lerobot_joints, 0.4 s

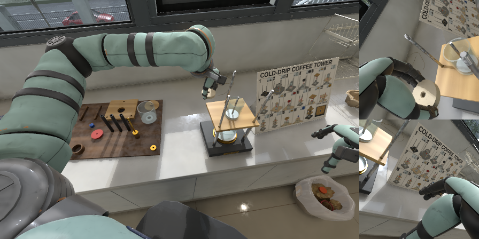R joints 64 84 -44 143 95 -100 107, 399 -227 1053, 0 0 -100, 100 0 0, 81, tips 13 -10 103, 18 89 104, 3 90 105. L joints 91 57 -68 113 93 -91 93, 508 89 1071, -2 0 -100, -97 22 2, 41, tips 13 -13 104, 20 -66 106, 5 -67 105. Torso joints 261. Base. Head 22 45. Camera 123 30 1383, 58 27 -77, 37 -93 -4
{"right_j1.pos": 64.3, "right_j2.pos": 84.4, "right_j3.pos": -44.5, "right_j4.pos": 142.9, "right_j5.pos": 95.2, "right_j6.pos": -99.6, "right_j7.pos": 106.9, "right_grip.pos": 100, "right_thumb_x.pos": 12.7, "right_thumb_y.pos": -10.4, "right_thumb_z.pos": 103.3, "right_index_x.pos": 17.8, "right_index_y.pos": 89.0, "right_index_z.pos": 104.3, "right_middle_x.pos": 3.4, "right_middle_y.pos": 89.6, "right_middle_z.pos": 105.3, "left_j1.pos": 91.3, "left_j2.pos": 56.8, "left_j3.pos": -68.1, "left_j4.pos": 112.9, "left_j5.pos": 92.8, "left_j6.pos": -91.0, "left_j7.pos": 93.4, "left_grip.pos": 51, "left_thumb_x.pos": 12.9, "left_thumb_y.pos": -13.0, "left_thumb_z.pos": 104.5, "left_index_x.pos": 20.3, "left_index_y.pos": -66.4, "left_index_z.pos": 105.5, "left_middle_x.pos": 5.2, "left_middle_y.pos": -67.0, "left_middle_z.pos": 105.1, "t1.pos": 261.2, "forward.pos": 0.0, "left.pos": 0.0, "turn_left.pos": 0.0, "pan.pos": 22.1, "tilt.pos": 44.7}

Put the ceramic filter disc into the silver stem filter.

{"right_j1.pos": 64.3, "right_j2.pos": 84.5, "right_j3.pos": -44.4, "right_j4.pos": 143.0, "right_j5.pos": 95.2, "right_j6.pos": -99.5, "right_j7.pos": 106.9, "right_grip.pos": 100, "right_thumb_x.pos": 12.6, "right_thumb_y.pos": -10.3, "right_thumb_z.pos": 103.3, "right_index_x.pos": 17.8, "right_index_y.pos": 89.0, "right_index_z.pos": 104.3, "right_middle_x.pos": 3.4, "right_middle_y.pos": 89.6, "right_middle_z.pos": 105.3, "left_j1.pos": 94.3, "left_j2.pos": 41.5, "left_j3.pos": -68.4, "left_j4.pos": 98.0, "left_j5.pos": 90.0, "left_j6.pos": -88.6, "left_j7.pos": 86.8, "left_grip.pos": 33, "left_thumb_x.pos": 13.8, "left_thumb_y.pos": -32.2, "left_thumb_z.pos": 100.5, "left_index_x.pos": 19.2, "left_index_y.pos": -56.5, "left_index_z.pos": 104.3, "left_middle_x.pos": 5.1, "left_middle_y.pos": -56.7, "left_middle_z.pos": 102.9, "t1.pos": 261.3, "forward.pos": 0.0, "left.pos": 0.0, "turn_left.pos": 0.0, "pan.pos": 22.1, "tilt.pos": 44.7}
